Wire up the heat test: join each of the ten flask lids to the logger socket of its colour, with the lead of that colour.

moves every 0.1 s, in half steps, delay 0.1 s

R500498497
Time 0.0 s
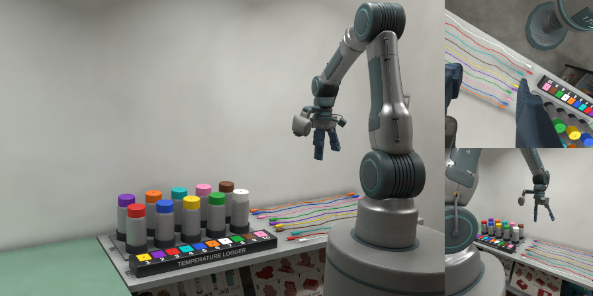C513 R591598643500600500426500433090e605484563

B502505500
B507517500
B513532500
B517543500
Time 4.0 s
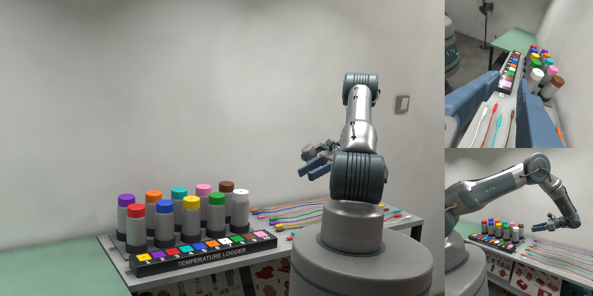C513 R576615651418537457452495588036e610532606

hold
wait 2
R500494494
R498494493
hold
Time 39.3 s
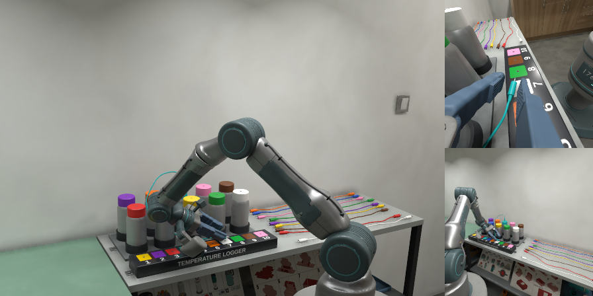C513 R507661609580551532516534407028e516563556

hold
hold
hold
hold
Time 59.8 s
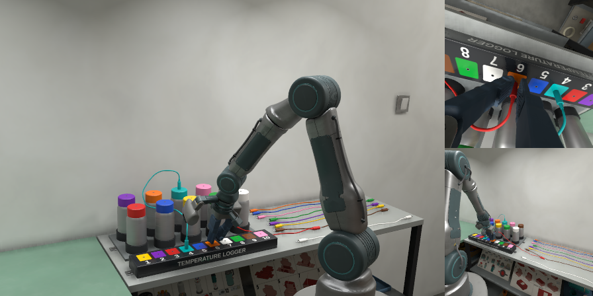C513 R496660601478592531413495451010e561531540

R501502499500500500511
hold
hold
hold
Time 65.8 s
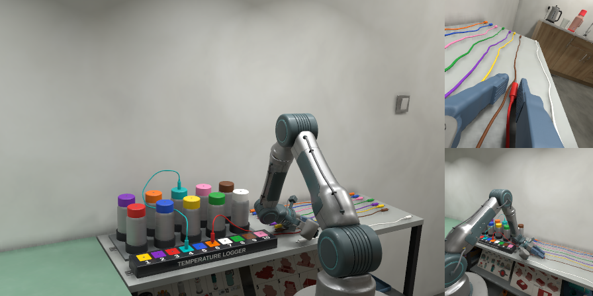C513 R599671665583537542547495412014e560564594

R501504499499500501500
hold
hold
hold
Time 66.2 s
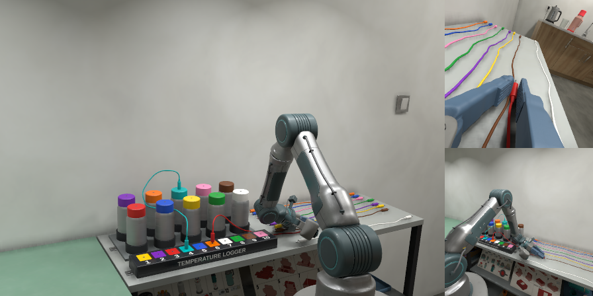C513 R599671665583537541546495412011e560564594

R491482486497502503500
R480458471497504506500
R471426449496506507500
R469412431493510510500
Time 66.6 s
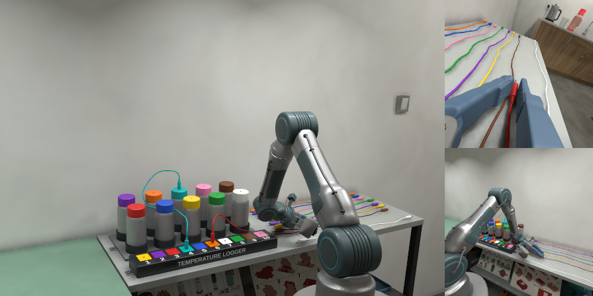C513 R597667663583539540545495411011e560560591

R464404418491516516500
R461404413491518519500
R459404411491520519500
R458406410490520520500
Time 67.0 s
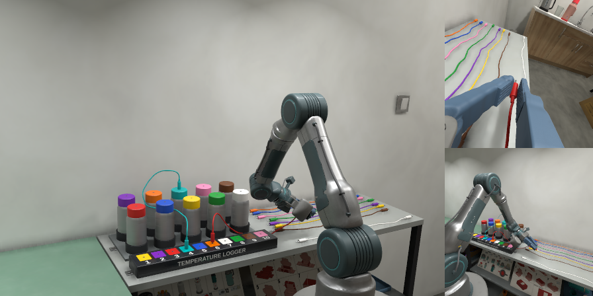C513 R590649647581549531538494408011e562544572

R453408409490522520500
R451408409491522522500
R446410410493524523500
R441412414493526523500
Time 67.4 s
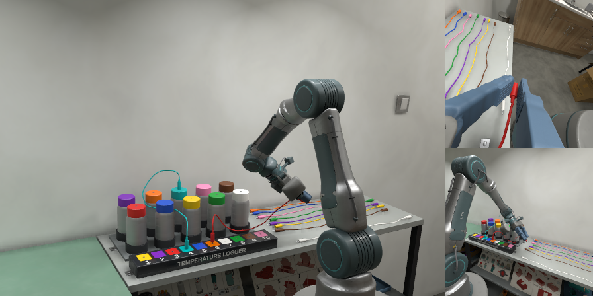C513 R580630629576563516526493404011e568533552

R434414415493526523500
R428416418495526523500
R421418420497528524500
R414422425497530524500
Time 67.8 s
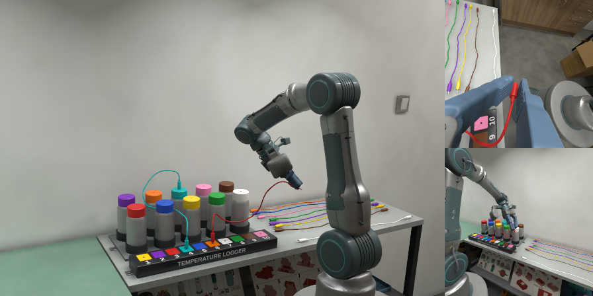C513 R567613612566575502511493401011e573529538

R406426431498532526500
R401430437500532527500
R394436441501534525500
R386444447503534527500
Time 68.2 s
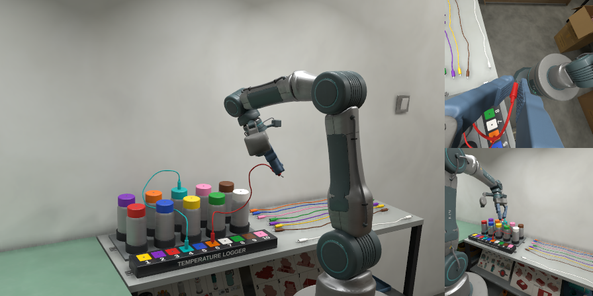C513 R548598598551586490491493401011e575528533

R379454455505536527500
R375462462507536528500
R371472469508536529500
R366482478511536529500
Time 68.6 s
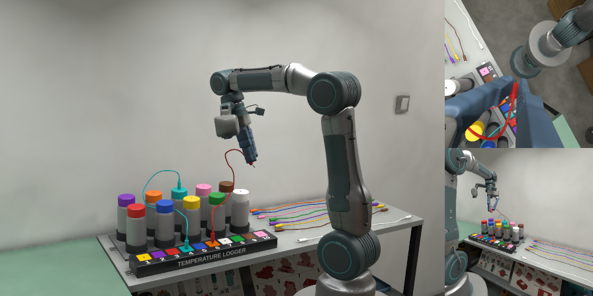C513 R523588589531594483468494405011e571528534

R362494488514536529500
R361506495515536528500
R363518505518536527500
R365528512521534527500
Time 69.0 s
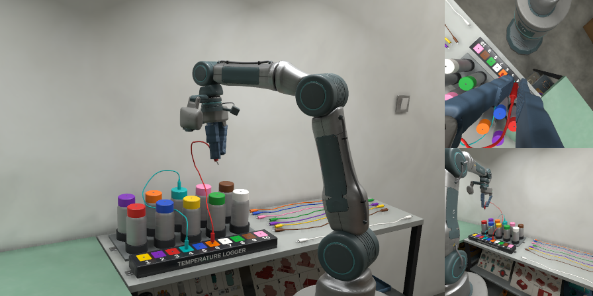C513 R495587586509599488447494415011e564530536

R369536519522532526500
R372544524524532524500
R375554530525532523500
R378562532524530522500
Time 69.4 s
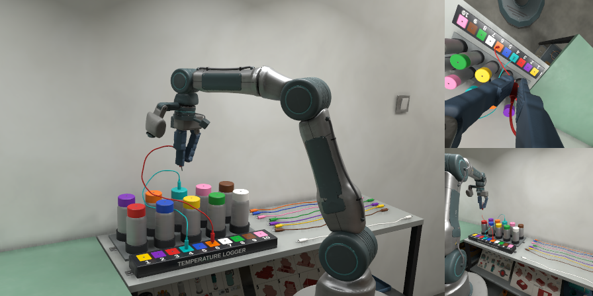C513 R468594590492600503429496429011e554533539

R383568534525528520500
R393574535525526517500
R411578530522522515500
R430576526517516511500
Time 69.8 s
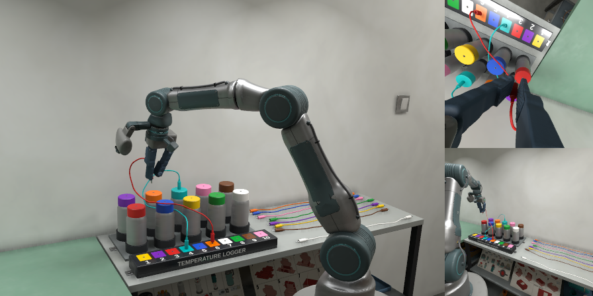C513 R444608597482596522417497445011e541540541

R457564518512510508500
R476550511507506507500
R493528505
hold
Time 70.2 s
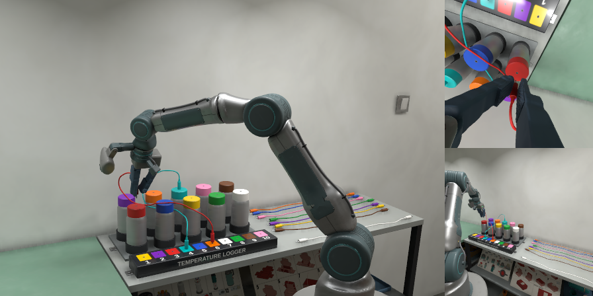C513 R433622601479593531413497452011e532545542

hold
hold
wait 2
R504498501
hold
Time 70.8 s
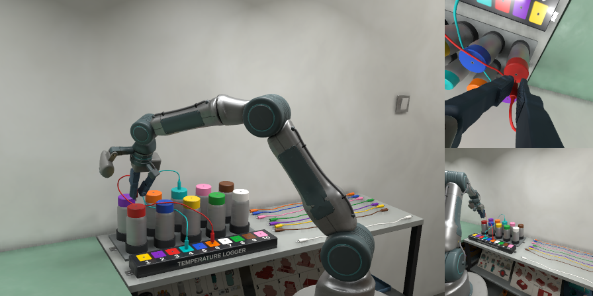C513 R433623601479592532412497452011e532545543

R503496503
hold
hold
R504508498501500499500
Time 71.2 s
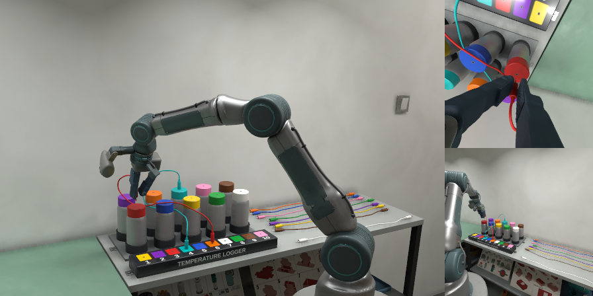C513 R433623601479592532412497452011e532545543

R504518498500500497500
R504520498
R503514500
R503508500
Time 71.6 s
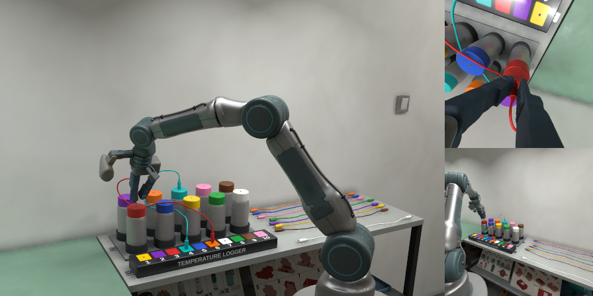C513 R433627601480593532412498452011e531546543

R503508500
R503508500
R503508500
R503508500
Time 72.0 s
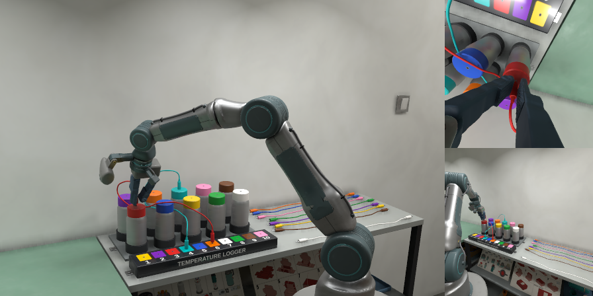C513 R433629601480593532412498452011e531546543

hold
hold
hold
R506506497487500494500
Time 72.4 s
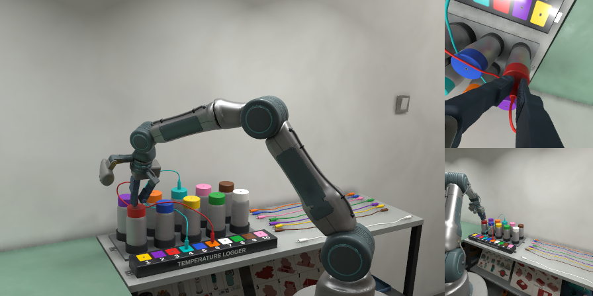C513 R433629601480593532412498452011e530546543

R507512495478500488500
R507516495480500490500
R507520495
R504526496
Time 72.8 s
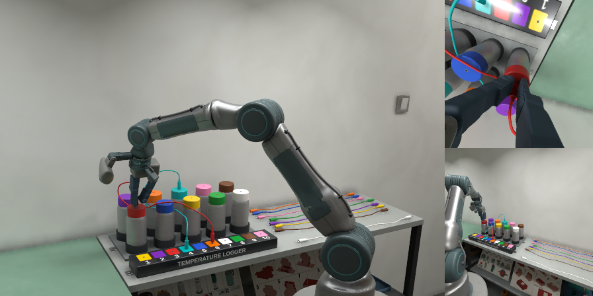C513 R434630601485596523412498452011e528549546

R504528496
R503524497
hold
hold
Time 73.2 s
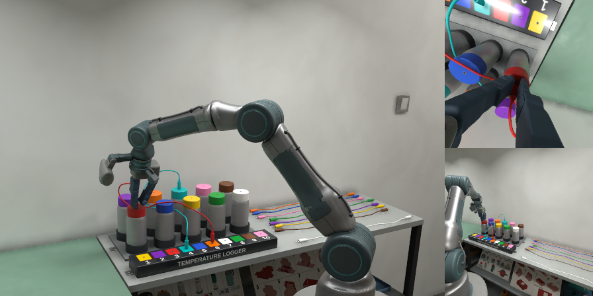C513 R434631600485596523412497452011e528549546

R503512497
R503504497
R503498497
R501494499
hold
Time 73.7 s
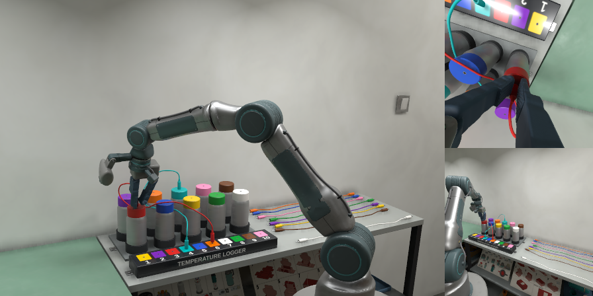C513 R434631600486596522412498452011e527550546

hold
R501494499500500500511
hold
hold
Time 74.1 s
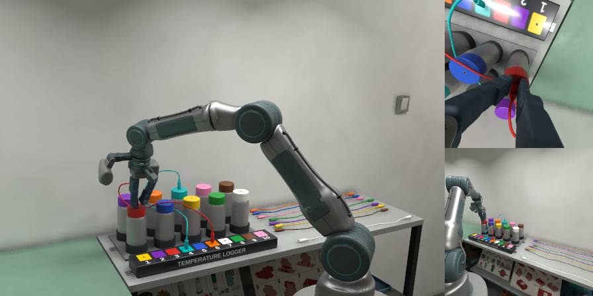C513 R433631600486597522412498452021e527550547

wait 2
R504498498
R504494496
R509476484
R517452475
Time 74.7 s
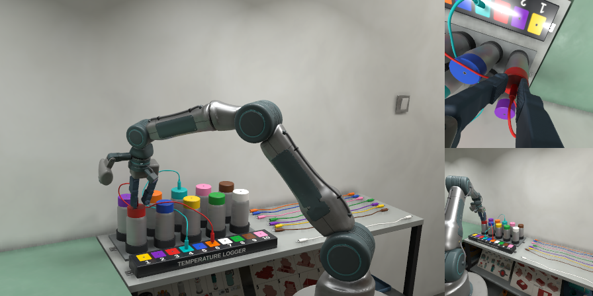C513 R434631600486597521412498452022e527550546

R527422473
R536404481500500500503
R555402493
R578414503500502500500
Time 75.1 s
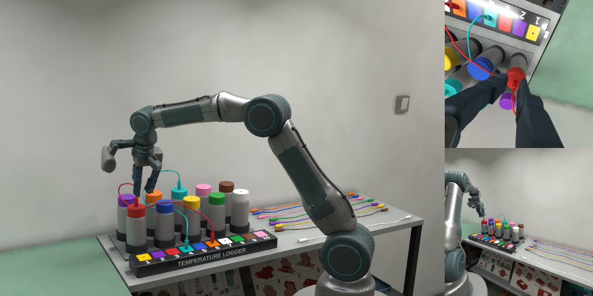C513 R438617595486597522412498452022e534544542

R605448507
R622484503501502499500
R626518498
R620542493
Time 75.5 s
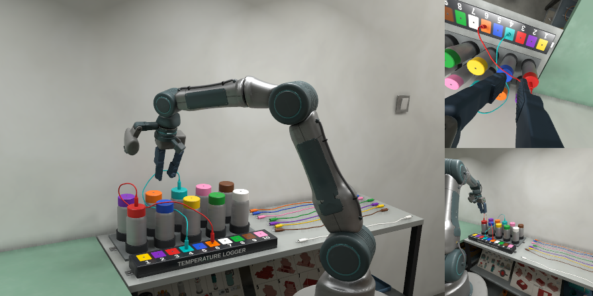C513 R458606596486596522412498453025e551534537

R611564491503500500500
R603578488
R591588486503500500500
R582598488504502498500
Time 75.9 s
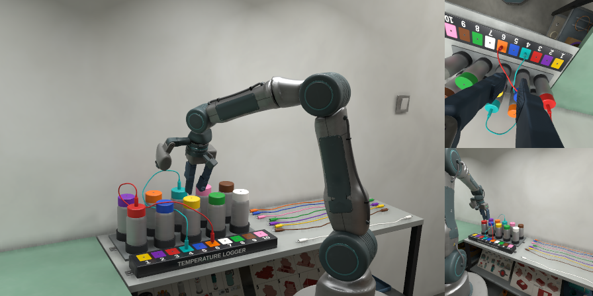C513 R481618594485596524412498453025e567529531

R572606490
R562608494503500500500
R545602504
R530590511
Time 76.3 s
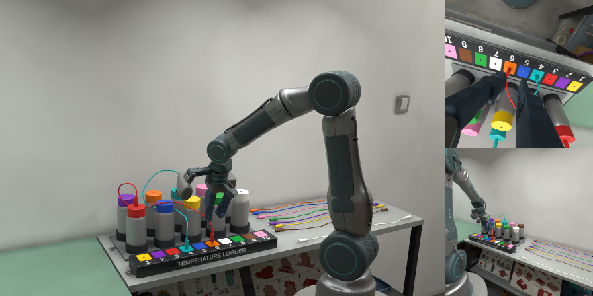C513 R496640592485595526412499453025e571528530

R512568519503500500500
R501546520
R498522511
R499506504
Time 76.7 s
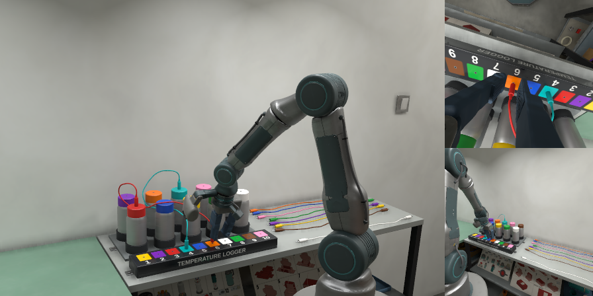C513 R499656595485595527412500453025e564530536

hold
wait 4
R501496499
hold
hold
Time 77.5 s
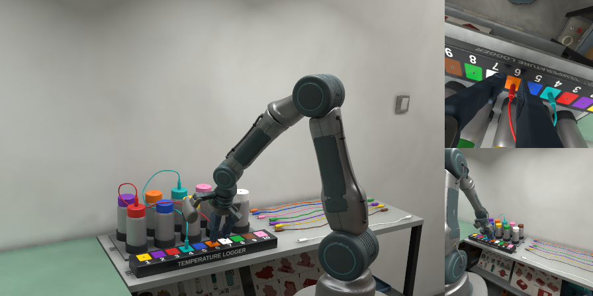C513 R499657596485595528412500453025e563530536

hold
R496504507500500500496
R492512517
R490516523
R491512522
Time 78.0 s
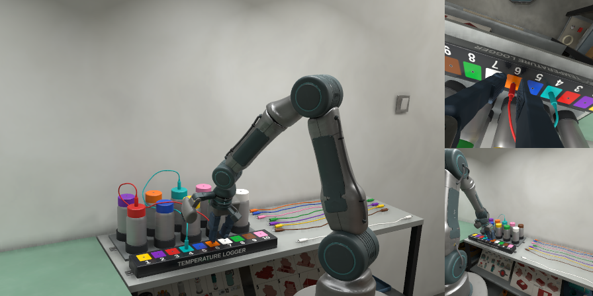C513 R498658598485595527412500453021e561531538

R495506517
R499502513
R502500507
hold
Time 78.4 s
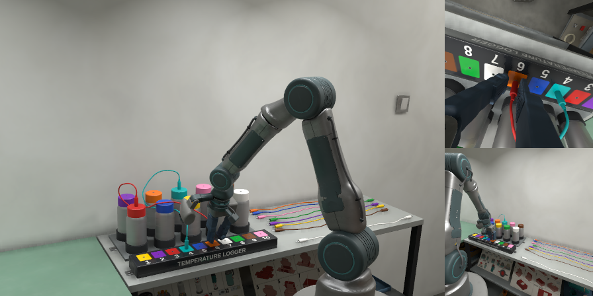C513 R496660602486595527412500453021e559533541

hold
R503498500500500500479
hold
hold
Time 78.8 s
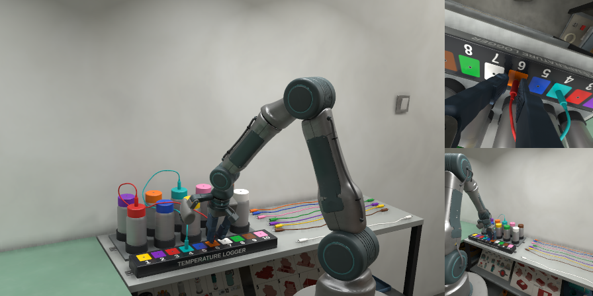C513 R496660602485595527412500453021e558533541

hold
hold
hold
hold
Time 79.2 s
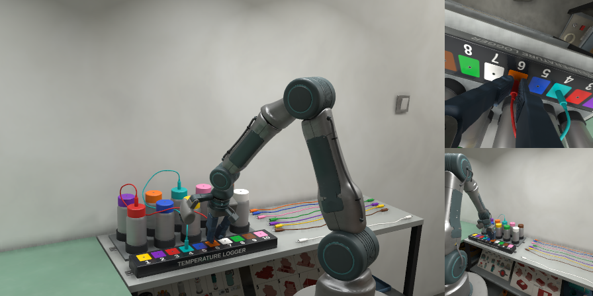C513 R496660602485595527412500453011e558533541

hold
hold
R503492500
R503486500
R503476500
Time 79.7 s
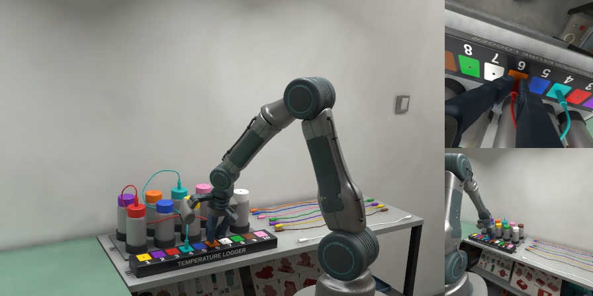C513 R496660602485595527412500453011e559533541

R503464500
R500450497500502500500
R496438496501506501500
R487418488503514503500
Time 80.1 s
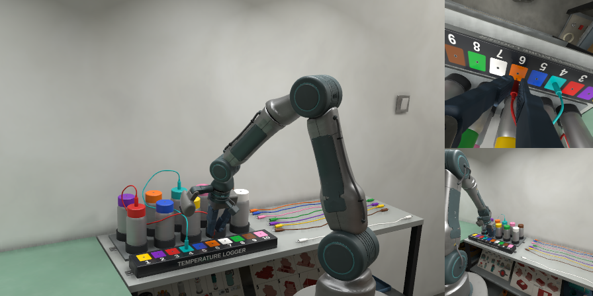C513 R496652602485595527411500454011e562531539

R476400478504520501500
R455398467504528501500
R433412458503534503500
R409450452501538501500
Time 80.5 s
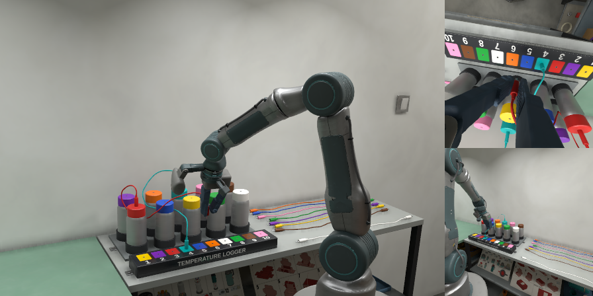C513 R489633597489594532405500469011e568529531

R397490450500536500500
R403542455500534500500
R423578465501530501500
R452594478503520503500
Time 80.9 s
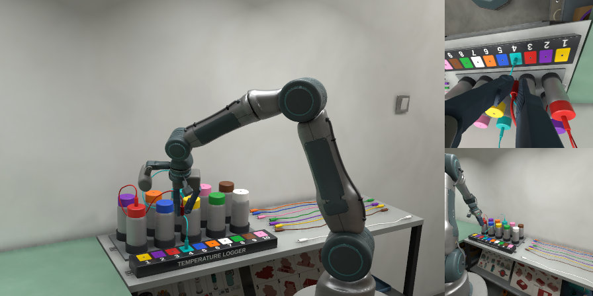C513 R469634587498594535400500495011e553533533

R475590488502512504500
R493572496
R500552500
R503528500500500500500
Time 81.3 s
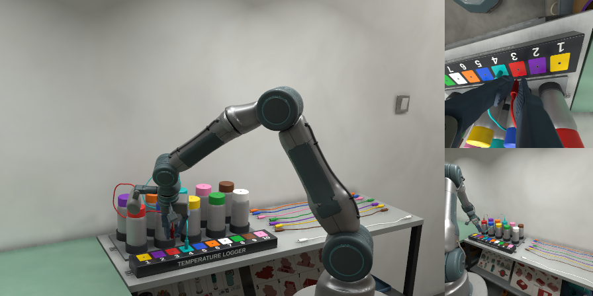C513 R464652585500593536400499503011e539539535

hold
hold
hold
hold
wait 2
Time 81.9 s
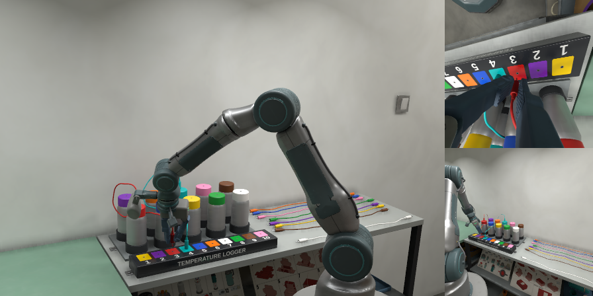C513 R464654585500593536400499503011e538540536

hold
R504508501499500501500
R504516501494500503500
R503518500
R504512498
R504510498
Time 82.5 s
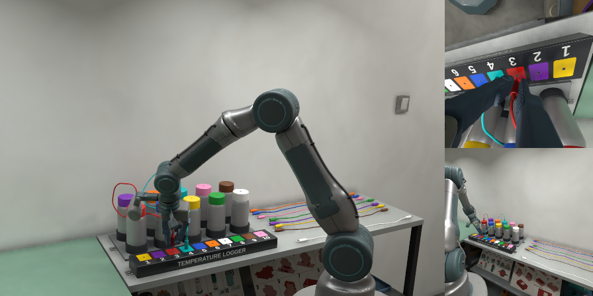C513 R464657586499594533400498503011e537541537

R503508500
R503508500
R503508500
R503506500
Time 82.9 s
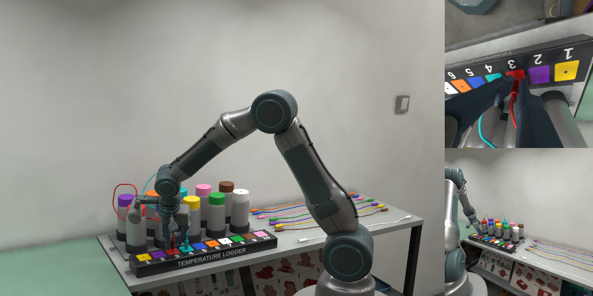C513 R464659586499594533400498503011e536541537

hold
hold
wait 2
R504502498
R504506498
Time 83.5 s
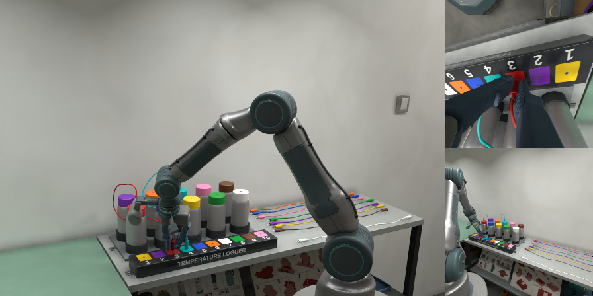C513 R464660586499594534400498503011e535542538

R504512498
R504514498
R504518498
R504522498
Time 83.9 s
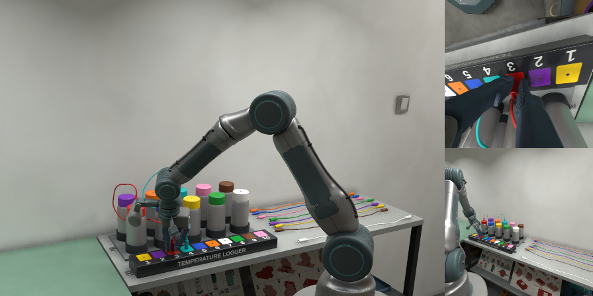C513 R464662585499594534400498503011e535542538

R504522498
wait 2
R504512498
R504504498
R504498498
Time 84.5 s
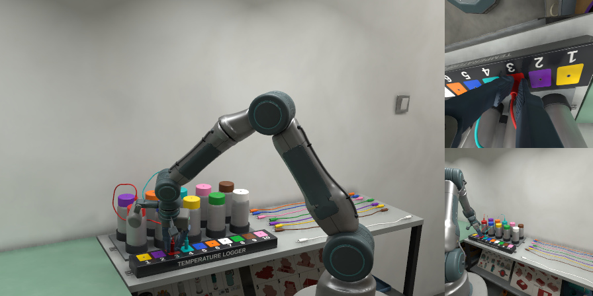C513 R464662585499594534400498503011e534543538

R504494498
hold
hold
R504494498500500500510
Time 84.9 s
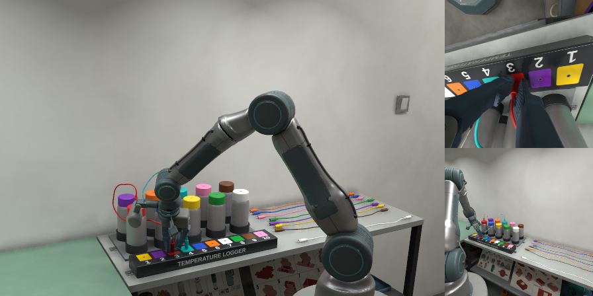C513 R464662585499594534400498503011e535542538

hold
hold
hold
hold
hold
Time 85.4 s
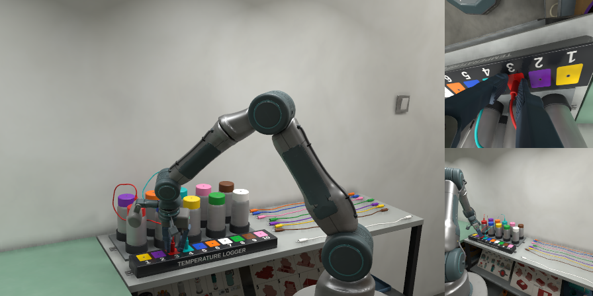C513 R464662585499594534400498503022e535542538

R503494500
R499496499
R498486490
R499466475497500500500
R504438466494502500500
R507412466487506502500
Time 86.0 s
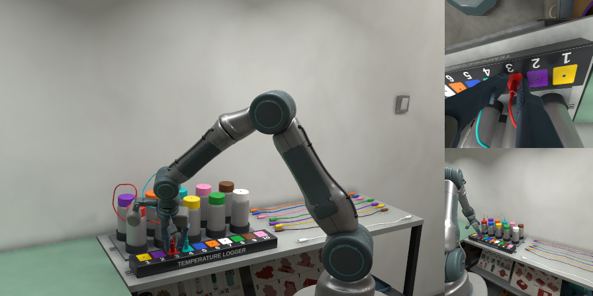C513 R463659583499594533400498503022e536541536

R518394486479510505514
R531388520468516506500
R550398551461520507500
R566418573458524510500
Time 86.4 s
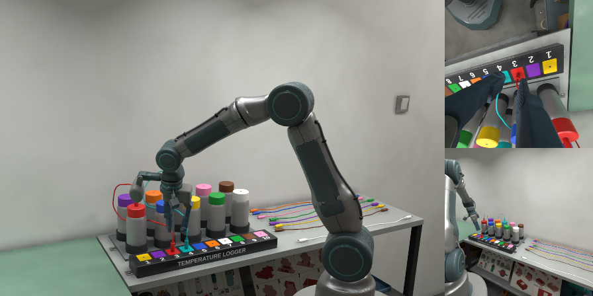C513 R467639580498598520401496510035e547535535

R582438583458528513500
R592458586459530512500
R599474585462530514500
R604488582465530514500
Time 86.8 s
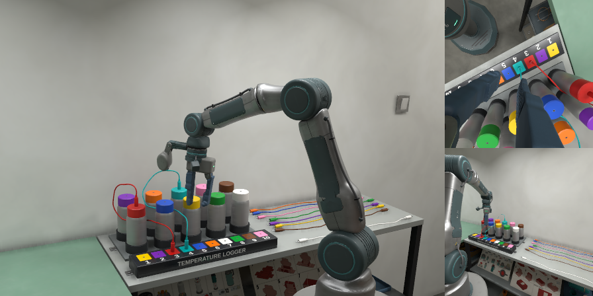C513 R482626597491599491405494530036e557533544

R607498579468530517500
R607506576471530517500
R607512573471530517500
R607518573473530518500
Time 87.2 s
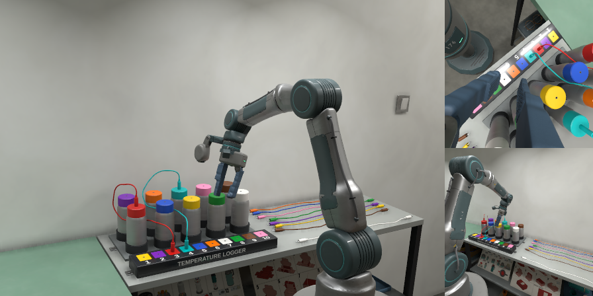C513 R504625613474592472415492551036e566535554

R607524573474530520500
R605528572475530521500
R602534572476530524500
R601540570477530525500
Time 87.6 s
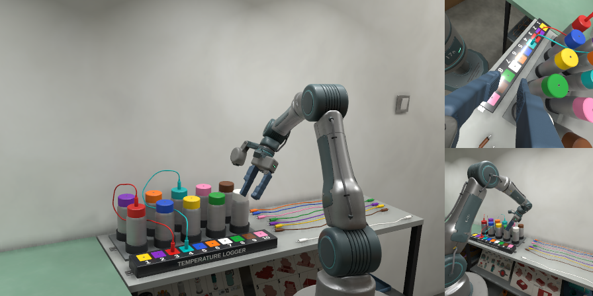C513 R526630629454580463429492570036e575540568

R598546571477532528500
R595552571479532529500
R590562571480532531500
R582570567483530531500
